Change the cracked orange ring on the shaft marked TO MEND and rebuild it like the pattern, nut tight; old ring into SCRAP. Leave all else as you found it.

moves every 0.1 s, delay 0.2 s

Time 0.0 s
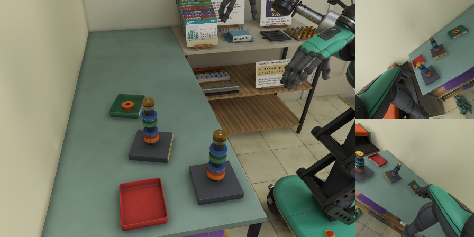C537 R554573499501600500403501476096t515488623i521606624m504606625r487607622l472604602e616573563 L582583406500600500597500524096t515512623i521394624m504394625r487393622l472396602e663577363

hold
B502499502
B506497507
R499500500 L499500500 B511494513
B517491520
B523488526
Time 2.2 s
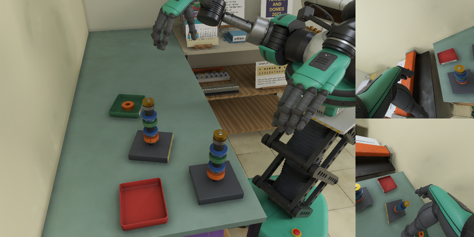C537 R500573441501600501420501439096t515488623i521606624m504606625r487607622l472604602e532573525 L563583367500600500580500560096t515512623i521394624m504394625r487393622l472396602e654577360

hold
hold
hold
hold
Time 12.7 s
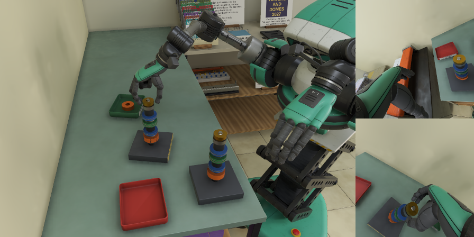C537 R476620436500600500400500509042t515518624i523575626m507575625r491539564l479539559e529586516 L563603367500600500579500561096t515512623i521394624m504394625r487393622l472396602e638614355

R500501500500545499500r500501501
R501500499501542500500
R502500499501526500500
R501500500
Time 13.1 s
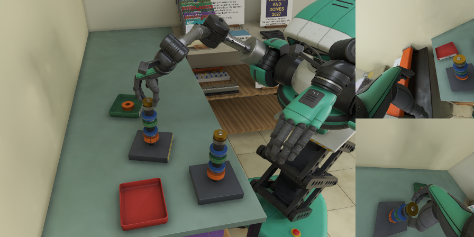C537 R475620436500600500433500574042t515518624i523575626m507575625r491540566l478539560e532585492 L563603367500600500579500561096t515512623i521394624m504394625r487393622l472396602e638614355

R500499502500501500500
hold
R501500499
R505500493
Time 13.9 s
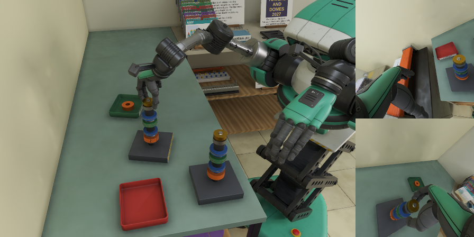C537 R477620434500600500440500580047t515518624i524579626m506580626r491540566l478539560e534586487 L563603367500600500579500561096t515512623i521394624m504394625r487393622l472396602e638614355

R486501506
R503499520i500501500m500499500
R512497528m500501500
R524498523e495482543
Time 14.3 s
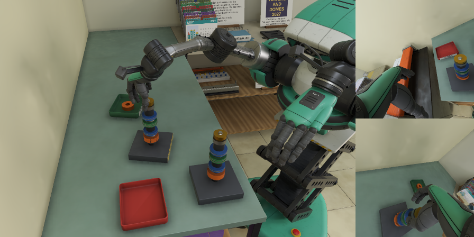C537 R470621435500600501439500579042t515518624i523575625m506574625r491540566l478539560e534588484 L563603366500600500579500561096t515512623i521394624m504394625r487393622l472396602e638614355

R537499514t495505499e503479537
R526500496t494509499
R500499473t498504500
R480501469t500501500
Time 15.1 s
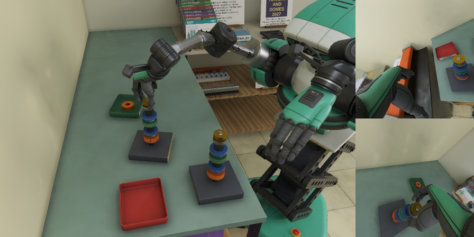C537 R472620432501600500439500580043t515519624i523576625m506577626r491540566l478539560e536587482 L563603367500600500579500561096t515512623i521394624m504394625r487393622l472396602e638614355

R509498526
R519498525i500501500
R533499517
R533499504t492508500
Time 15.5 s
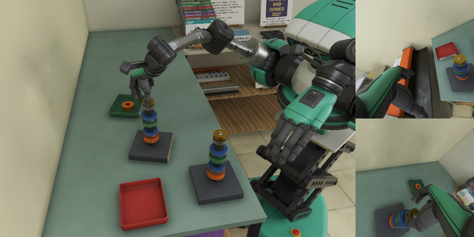C537 R472620438500600500439500579046t521514625i523575625m506575625r491540566l478539560e534586487 L563603367500600500579500561096t515512623i521394624m504394625r487393622l472396602e638614355

R511499482
R487500469t500501500
R474502475
R470502486i501494500
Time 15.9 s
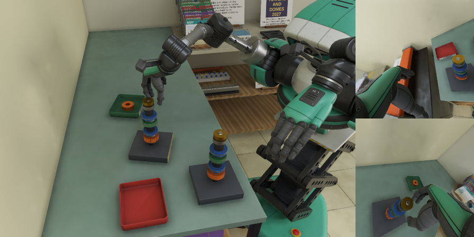C537 R480620436500600500440500580043t514519624i523579625m506575625r491540566l478539560e534582493 L564602367500600500579501561096t515512623i521394624m504394625r487393622l472396602e638614355

R475501496m501495499
R491499510i500499500
R505498522
R513498528
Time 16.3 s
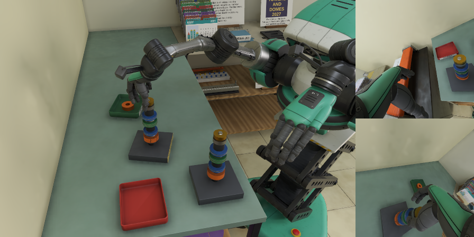C537 R469620432501600501439500579041t515519624i524575625m507575625r491540566l478539560e536589479 L563603366500600500579500561096t515512623i521394624m504394625r487393622l472396602e638614355

R525499521e495482542
R537499512t494505500
R524499494t493509499
R498499473t498503500
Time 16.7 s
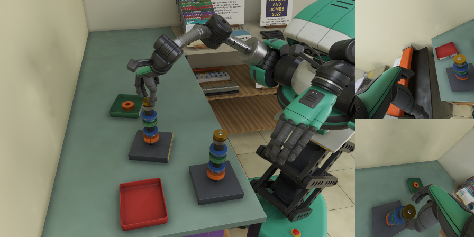C537 R477620440500600500439500579046t518514625i524575625m507575625r491540566l478539560e533583493 L563603366500600500579500561096t515512623i521394624m504394625r487393622l472396602e638614355

R479501470
R472502481t501499500
R470501490m500497500
R482500503
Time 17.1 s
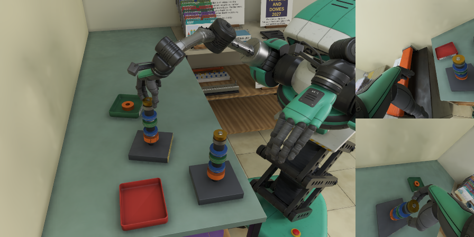C537 R474620432501600500440500580043t514519624i524576625m506579626r491540566l478539560e536587482 L563603367500600500579500561096t515512623i521394624m504394625r487393622l472396602e638614355

R500499516
R510497526
R518498525
R532500517
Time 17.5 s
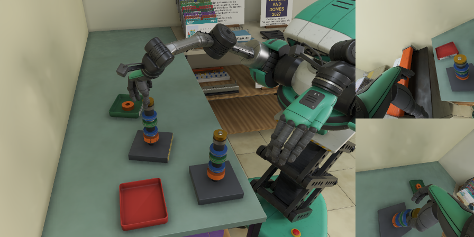C537 R471620437500600500439500579044t517516624i524575625m506575625r491540566l478539560e534586487 L563603366500600500579500561096t515512623i521394624m504394625r487393622l472396602e638614355

R533500504t493508500
R511499482t496506500
R488500469t499502500
R475502475t501500500
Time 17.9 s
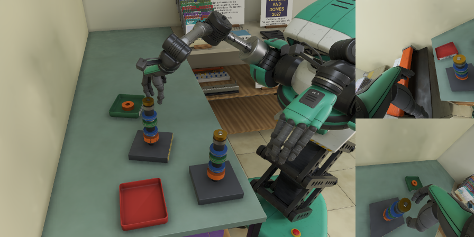C537 R481620440500600500439500579042t515518624i524575625m506575625r491540566l478539560e533582497 L563603367500600500579500561096t515512623i521394624m504394625r487393622l472396602e638614355

R470501486
R474501496
R491499510
R506498521
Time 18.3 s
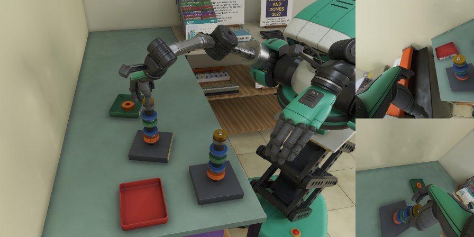C537 R469620431501600500439500579042t515519625i524575625m506576626r491540566l478539560e537590476 L563603366500600500579500561096t515512623i521394624m504394625r487393622l472396602e638614355

R512498527
R523499521
R537500513t494505499e499484536
R526500496t492509499e504491507
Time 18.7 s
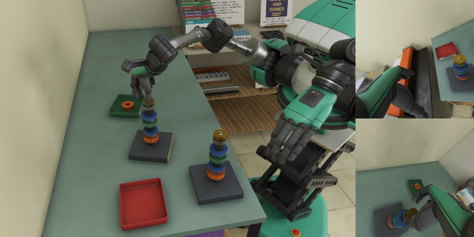C537 R474620439500600500439500579049t521511625i524575625m506575626r491540566l478539560e533584493 L563603366500600500579500561096t515512623i521394624m504394625r487393622l472396602e638614355

R500499474t497504500
R481501470t500501500
R473501480t501499500
R470501489
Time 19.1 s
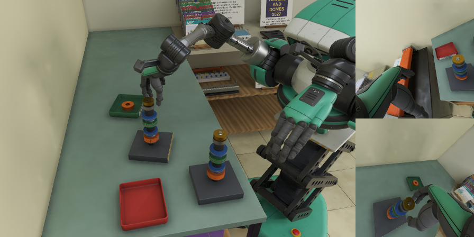C537 R479619435500600500440500580043t514519624i523580626m506575626r491540566l478539560e535582491 L563602367500600500579501561096t515512623i521394624m504394625r487393622l472396602e638614355

R480500500
R497499514
R508498524
R512498524
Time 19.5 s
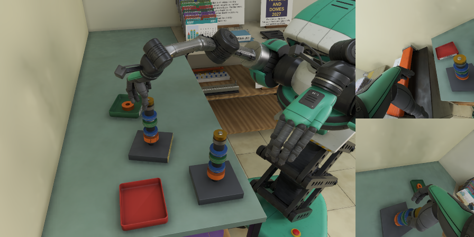C537 R469620433501600501439500579042t515518624i524575625m506575626r491540566l478539560e536588480 L563603366500600500579500561096t515512623i521394624m504394625r487393622l472396602e638614355

R513499508
R513500494t493506500
R509500492t493508500
hold
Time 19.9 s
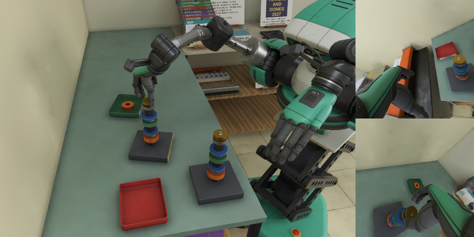C537 R475620437500600500439500579045t516515625i524575625m506575626r491540566l478539560e534584490 L563603366500600500579500561096t515512623i521394624m504394625r487393622l472396602e638614355

Rt500501500
Rt502499500
hold
hold
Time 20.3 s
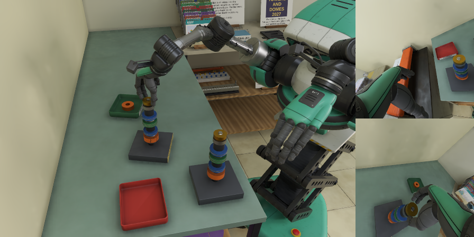C537 R475620437500600500439500579041t513519625i524575625m506575626r491540566l478539560e534584489 L563603367500600500579500561096t515512623i521394624m504394625r487393622l472396602e638614355

R506500492
R509501485
R496501486
R480501489
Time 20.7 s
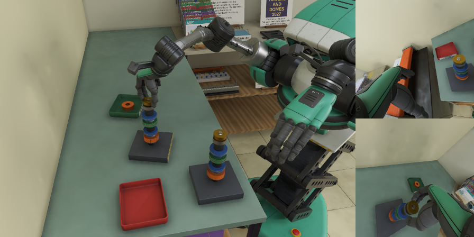C537 R477620434500600500439500579043t515519625i524577626m506577626r491540566l478539560e535584488 L563603367500600500579500561096t515512623i521394624m504394625r487393622l472396602e638614355

R473501492m501494499
R484500503m500495499
R500499517m500499500
R509497526m500501500
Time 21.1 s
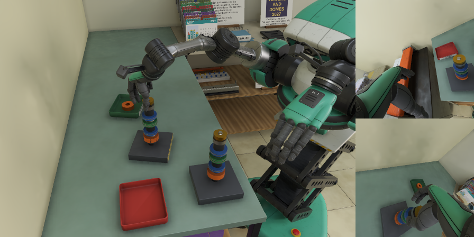C537 R470620430501600500439500579041t515519625i524575625m506575625r491540566l478539560e537590476 L563603366500600500579500561096t515512623i521394624m504394625r487393622l472396602e638614355

R517498525
R531500517
R534500506t493507499
R513499484t496506499
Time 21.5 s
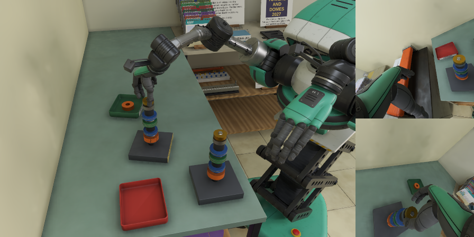C537 R475620439500600500439500579049t520512625i524575625m506575625r491540566l478539560e533584490 L563603367500600500579500561096t515512623i521394624m504394625r487393622l472396602e638614355

R489499469t499501500
R476501474
R472502485
R473501493i500497500m500495499
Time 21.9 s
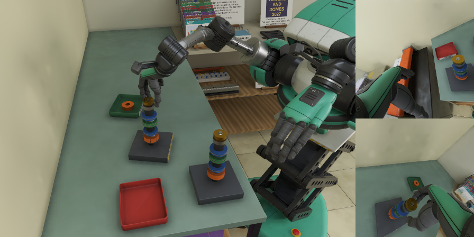C537 R477619434500600500440500580046t514519624i524580626m506579626r491540566l478539560e535584488 L563603367500600500579501561096t515512623i521394624m504394625r487393622l472396602e638614355

R488499507
R503498519m500499500
R510498526i500501500
R519499523e494482542
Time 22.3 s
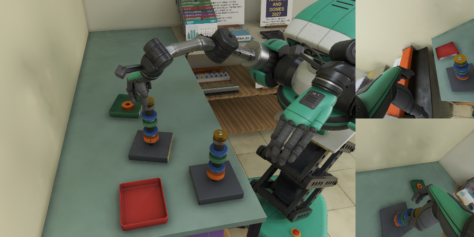C537 R470620433501600501439500579042t514518625i524575626m506575625r491540566l478539560e537590477 L563603366500600500579500561096t515512623i521394624m504394625r487393622l472396602e638614355

R533500515
R532500502t494508499
R509499480
R486500469t500501500
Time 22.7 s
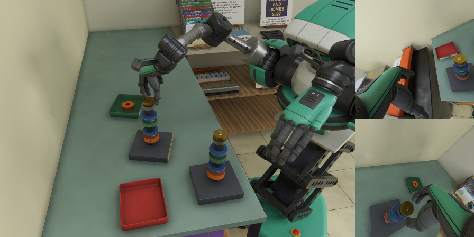C537 R481620440500600500439500579043t515517625i524576626m506575625r491540566l478539560e533581497 L563603367500600500579500561096t515512623i521394624m504394625r487393622l472396602e638614355

R474502476i500499500
R471502486i501493500
R475501495
R490499509i500499500
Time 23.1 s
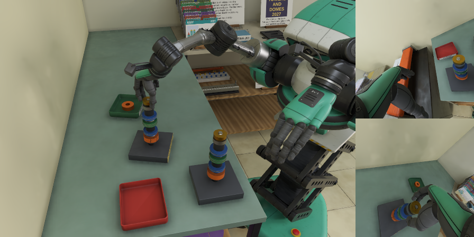C537 R472620431501600500439500580043t515518625i524576626m506577626r491540566l478539560e537588479 L563603367500600500579500561096t515512623i521394624m504394625r487393622l472396602e637614355

R505499520i500501500
R511498526
R520499522
R535499514
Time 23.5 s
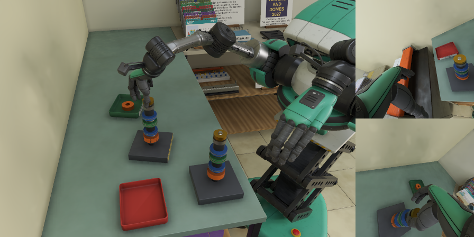C537 R471620436500600500439500579042t516518625i524575626m506575625r491540566l478539560e535587483 L563603366500600500579500561096t515512623i521394624m504394625r487393622l472396602e638614355

R530499500t493508499
R506499478
R484501469t500501500
R474502477
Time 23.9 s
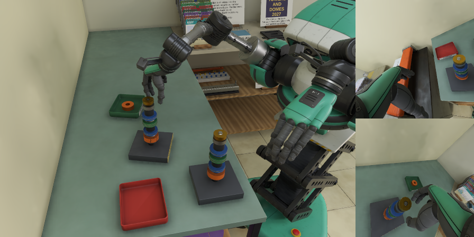C537 R480619437500600500439500580042t514519624i524577626m506575625r491540566l478539560e534582492 L564602367500600500579501561096t515512623i521394624m504394625r487393622l472396602e638614355

R471501487i500493499
R476500496i500498499m501494499
R492499510m500498500
R505498521i500501500
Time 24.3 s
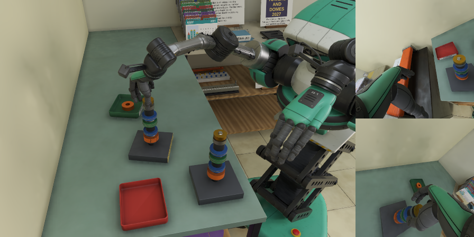C537 R470620431501600500439500579042t515518625i524575625m506576625r491540566l478539560e537589478 L563603367500600500579500561096t515512623i521394624m504394625r487393622l472396602e637614355

R511498526
R520499521
R535500514e498483537
R530500500t492508499
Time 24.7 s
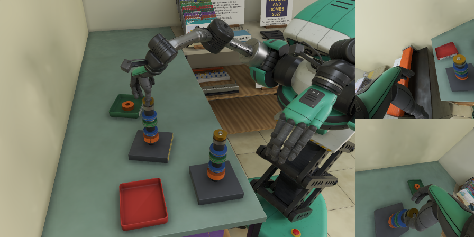C537 R472619438500600500439500579048t521513625i524575625m506575626r491540566l478539560e534585488 L563603367500600500579500561096t515512623i521394624m504394625r487393622l472396602e638614355

R506499478t497504499
R484501469t500501500
R474502477
R471501487t501499500i500494500
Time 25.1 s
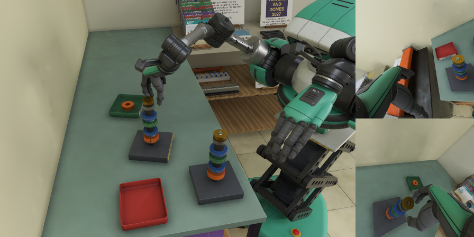C537 R478619434500600500440500580044t514519624i524581625m506577626r491540566l478539560e535584487 L563602367500600500579501561096t515512623i521394624m504394625r487393622l472396602e638614355

R476500496m501495499
R492499510
R506498520
R511497526
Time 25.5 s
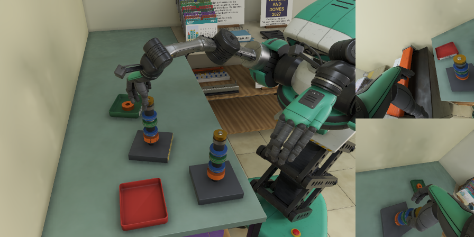C537 R469620432501600501439500579042t515518624i524575625m506575626r491540566l478539560e537589478 L563603366500600500579500561096t515512623i521394624m504394625r487393622l472396602e638614355

R520499522i500501500
R535500514
R530499500t493508500
R505498478
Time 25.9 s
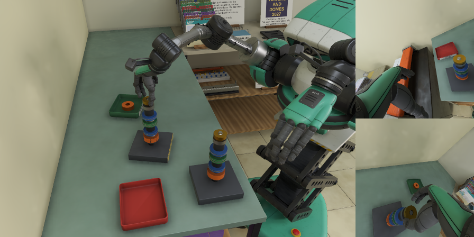C537 R478620440500600500439500579045t517515624i524575625m507575625r491540566l478539560e533582496 L563603366500600500579500561096t515512623i521394624m504394625r487393622l472396602e638614355

R484500469t499501500
R475502477t501500500i500498500
R473502487
R476501496
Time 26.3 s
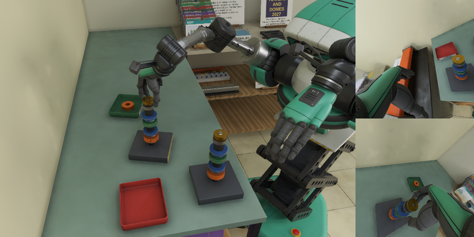C537 R475619433501600500440500580045t514519624i524577626m506580626r491540566l478539560e536586482 L563603367500600500579500561096t515512623i521394624m504394625r487393622l472396602e638614355

R490499508
R504498519
R510498525
R512499518
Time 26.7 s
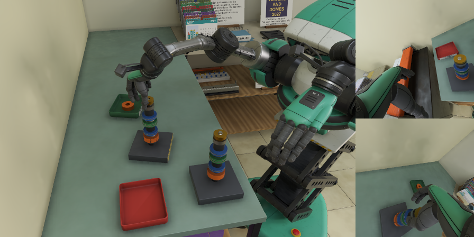C537 R470619433501600501439500579041t515519625i524575626m507575625r491540566l478539560e537589477 L563603366500600500579500561096t515512623i521394624m504394625r487393622l472396602e638614355

R513500501
R512500492t492507499
R507500493t494506499
Rt498502500
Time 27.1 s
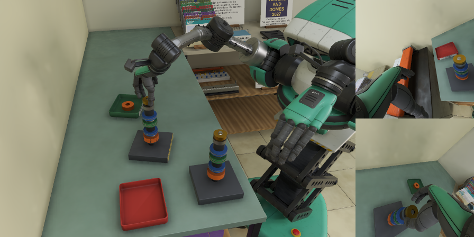C537 R474619437500600500439500579044t517516625i524575626m507575625r491540566l478539560e534584490 L563603366500600500579500561096t515512623i521394624m504394625r487393622l472396602e638614355

Rt501500500
hold
R503499497t501499500
R508500490
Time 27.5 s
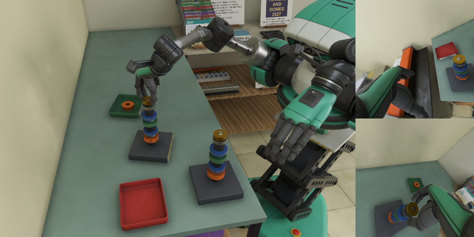C537 R475619436500600500439500579041t514519624i524575626m507575625r491540566l478539560e534584488 L563603367500600500579500561096t515512623i521394624m504394625r487393622l472396602e638614355

R506500487
R491500489
R478501490m500495499
R474501494m500494498
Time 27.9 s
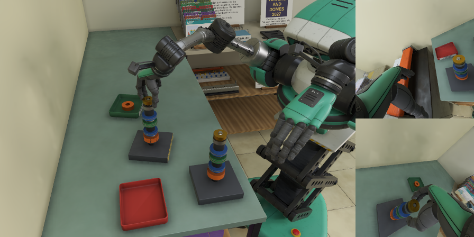C537 R475619433500600500440500580045t515519624i524577626m506580626r491540566l478539560e536586483 L563602367500600500579501561096t515512623i521394624m504394625r487393622l472396602e638614355

R487500506m500497499
R503499518m500500501
R510498526m500501501
R518498524e493482542
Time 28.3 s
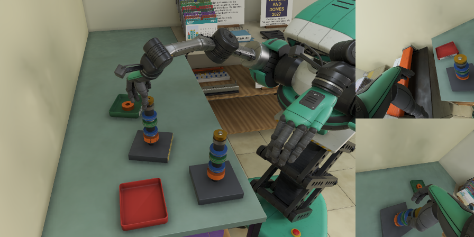C537 R470620434500600501439500579041t515518624i524575626m506575625r491540566l478539560e535588482 L563603366500600500579500561096t515512623i521394624m504394625r487393622l472396602e638614355

R532499516e498482538
R533500504t493508500
R511499482t497506500
R487500469t500501500
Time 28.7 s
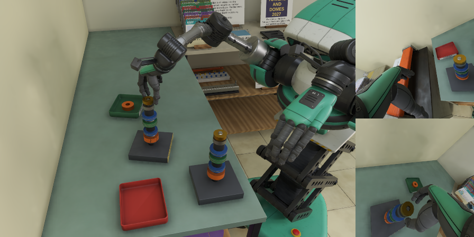C537 R479619441500600500439500579044t516516625i524575626m506575626r491540566l478539560e533582495 L563603366500600500579500561096t515512623i521394624m504394625r487393622l472396602e638614355

R475501475
R472502486
R474501494m501495499
R488499507m500497499
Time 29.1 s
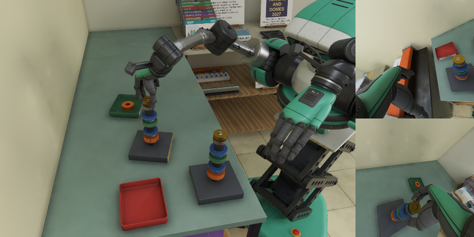C537 R472619431501600500439500580043t515518625i524576626m506578626r491540566l478539560e537587479 L563603367500600500579500561096t515512623i521394624m504394625r487393622l472396602e638614355

R503499519
R510498526
R517499523
R532500515
